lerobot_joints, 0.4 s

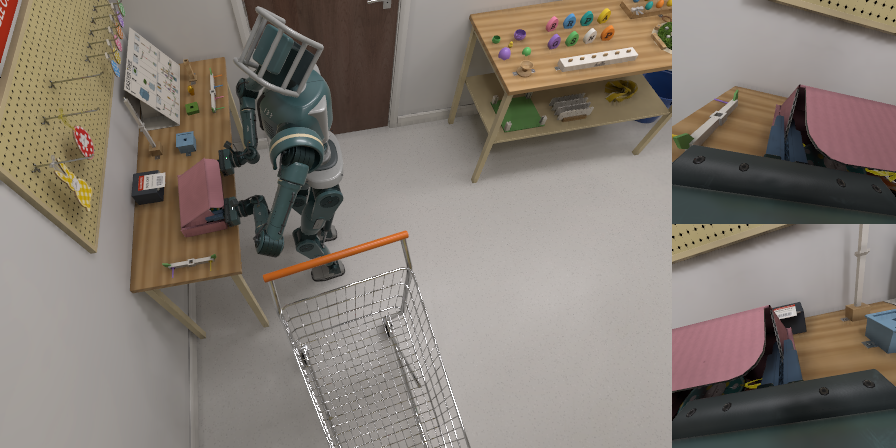R joints 37 29 -98 103 -51 -83 107, 453 -75 895, 99 4 -10, 4 -100 0, 2. L joints 40 44 -102 110 -52 -83 115, 444 178 896, 99 3 -10, 3 -100 -1, 2. Torso joints 472. Base. Camera 39 1155 2412, -5 -49 -87, -98 18 -4
{"right_j1.pos": 37.2, "right_j2.pos": 29.2, "right_j3.pos": -98.0, "right_j4.pos": 102.9, "right_j5.pos": -51.5, "right_j6.pos": -82.8, "right_j7.pos": 107.2, "right_grip.pos": 2, "left_j1.pos": 39.6, "left_j2.pos": 44.5, "left_j3.pos": -102.1, "left_j4.pos": 110.0, "left_j5.pos": -52.2, "left_j6.pos": -83.2, "left_j7.pos": 114.6, "left_grip.pos": 2, "t1.pos": 471.7, "forward.pos": 0.0, "left.pos": 0.0, "turn_left.pos": 0.0}

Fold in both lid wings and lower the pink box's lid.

{"right_j1.pos": 37.8, "right_j2.pos": 28.9, "right_j3.pos": -98.7, "right_j4.pos": 102.5, "right_j5.pos": -51.4, "right_j6.pos": -82.8, "right_j7.pos": 106.4, "right_grip.pos": 17, "left_j1.pos": 39.8, "left_j2.pos": 44.5, "left_j3.pos": -102.5, "left_j4.pos": 109.9, "left_j5.pos": -52.6, "left_j6.pos": -82.1, "left_j7.pos": 114.7, "left_grip.pos": 0, "t1.pos": 472.1, "forward.pos": 0.0, "left.pos": 0.0, "turn_left.pos": 0.0}
